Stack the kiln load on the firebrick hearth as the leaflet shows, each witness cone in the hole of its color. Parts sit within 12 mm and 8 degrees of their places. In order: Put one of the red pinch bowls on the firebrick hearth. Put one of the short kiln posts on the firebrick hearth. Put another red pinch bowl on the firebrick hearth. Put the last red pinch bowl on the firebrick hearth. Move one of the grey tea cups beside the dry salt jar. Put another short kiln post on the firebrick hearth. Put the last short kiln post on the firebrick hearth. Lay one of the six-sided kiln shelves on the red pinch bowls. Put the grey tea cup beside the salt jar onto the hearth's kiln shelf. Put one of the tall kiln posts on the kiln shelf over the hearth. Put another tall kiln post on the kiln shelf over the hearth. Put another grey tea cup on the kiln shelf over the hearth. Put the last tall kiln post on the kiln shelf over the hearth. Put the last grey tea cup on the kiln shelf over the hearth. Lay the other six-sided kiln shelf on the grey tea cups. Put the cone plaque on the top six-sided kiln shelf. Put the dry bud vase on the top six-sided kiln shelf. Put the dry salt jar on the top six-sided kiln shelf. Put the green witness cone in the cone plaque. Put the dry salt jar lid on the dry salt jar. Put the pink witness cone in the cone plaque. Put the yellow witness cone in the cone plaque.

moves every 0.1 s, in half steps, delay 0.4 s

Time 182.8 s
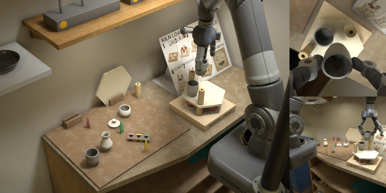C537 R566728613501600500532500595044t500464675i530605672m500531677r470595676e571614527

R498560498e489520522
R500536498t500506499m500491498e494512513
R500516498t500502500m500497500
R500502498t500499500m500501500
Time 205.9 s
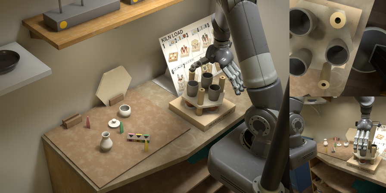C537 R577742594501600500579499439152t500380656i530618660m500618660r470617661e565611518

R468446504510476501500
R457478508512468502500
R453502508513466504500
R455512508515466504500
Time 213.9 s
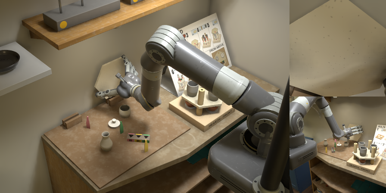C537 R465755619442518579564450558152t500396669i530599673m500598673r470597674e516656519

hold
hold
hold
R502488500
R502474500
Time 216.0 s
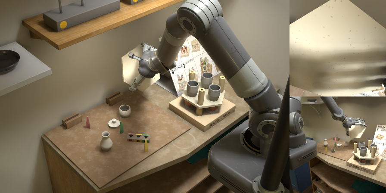C537 R500737612472564572535437570152t500396669i530599673m500598673r470597674e541618501

R574482494476492475500
R572482494474490475500
R572482492475490477500
R574482494475490479500
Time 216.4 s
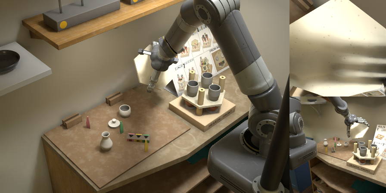C537 R514735610483577561521442579152t500396669i530599673m500598673r470597674e549613501

R576482494473488479500
R576482496471488480500
R578484496471488480500
R578484496473488479500
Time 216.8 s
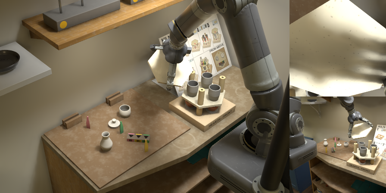C537 R530732608493589545505455589152t500396669i530600673m500598673r470597674e561608505

R580484497473490479500
R578488498473490481500
R572514498476490483500
R560540498480492485500
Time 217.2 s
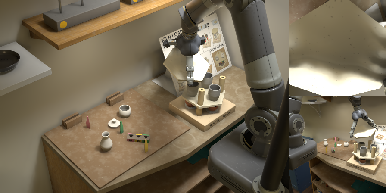C537 R548729606504597525490475596152t500396669i530600673m500598673r470597674e568607509

R534558497487496490500
R510560501
R502552500
R500540500
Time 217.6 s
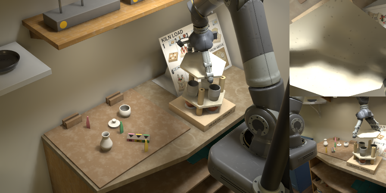C537 R566731605517598506480498598152t500397669i530600673m500599673r470597674e567611518

R500528498t500533513r500484507
R500520498t500524510i500490504m500489504r500488505
R500510498t500508504i500496502m500496502r500496502
Rt500499500i500501500m500501500r500500499
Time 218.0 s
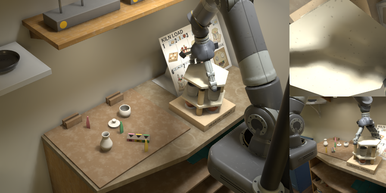C537 R567744605519598504479500598152t500397669i530600673m500599673r470597674e563615525

Rt500498498i500502499m500502499r500501498
Rt500497498i500502498m500502498r500503498
Rt500497497i500503497m500503497r500504497
Rt500488489i500513490m500513490r500514491
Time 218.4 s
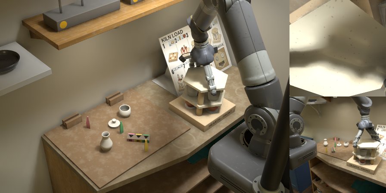C537 R567746605519598504479500598152t500395669i530602672m500600672r470599673e563616526

Rt500487488i500516489m500516489r500517489
Rt500489491i500512492
Rm500507496
Rt500498498
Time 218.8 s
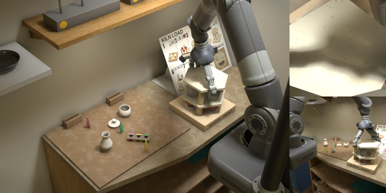C537 R567746605519598504479500598152t500391665i530607668m500605668r470605669e563616526

hold
hold
hold
R500476500
R500452500
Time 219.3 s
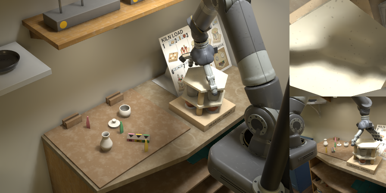C537 R567746605519598504479500598152t500381656i530618660m500619660r470617661e563616526

R502440500
R502446500
R500468502
hold
R500500500
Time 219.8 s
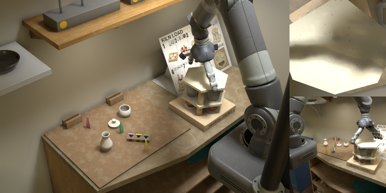C537 R567741605519598504479500598152t500381655i530618660m500619660r470617661e564614523

hold
hold
Rt500503504i500502499m500496503r500502499
Rt500512511m500487510r500504498
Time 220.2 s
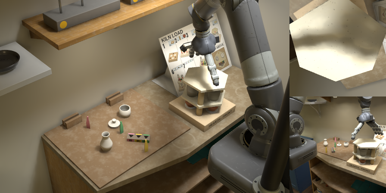C537 R567734605519598504479500598152t500381655i530618660m500619660r470617661e566612520

Rt500522517i500505498m500478515r500502500
Rt500524517i500501500m500476515r500504498
Ri500501500r500504498
Ri500502499r500502499
Rr500501500
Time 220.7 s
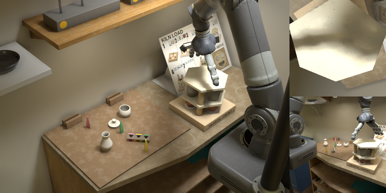C537 R567734605519598504479500598152t500386661i530620659m500611666r470621659e566612520

hold
R500496500
R498474500
R494454497t500504500m500496500
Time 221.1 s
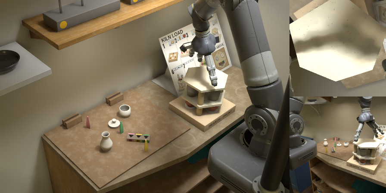C537 R567734605519598504479500598152t500406675i530624657m500591678r470625657e566612520

R469464476500504502500t500512500m500488500
R442490457501508504500m500489500
R424522448499508506500t500510499m500490499
R422544446499508506500t500508499m500490499
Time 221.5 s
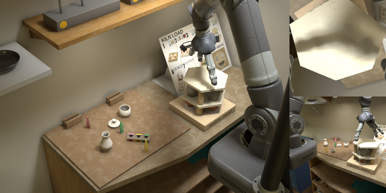C537 R567730605519598504479500598152t500408676i530625657m500590678r470623658e568610518

R424554444499510506500t500507500m500489500
R422554444499510506500t500506500m500488500
R420554444499510506500t500507500m500488500
R422554446499510506500t500507500m500488500
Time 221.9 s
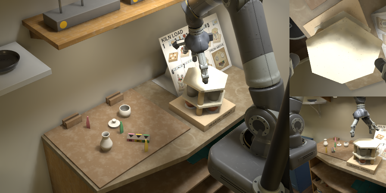C537 R554730595516599503484499599132t500421676i530625657m500576678r470623658e566609513

R422552446501510508500t500508499m500488500
R424552444501510508500t500508499m500488500
R424554444499510508500t500509500m500488500
R422554444499508508500t500509500m500488500
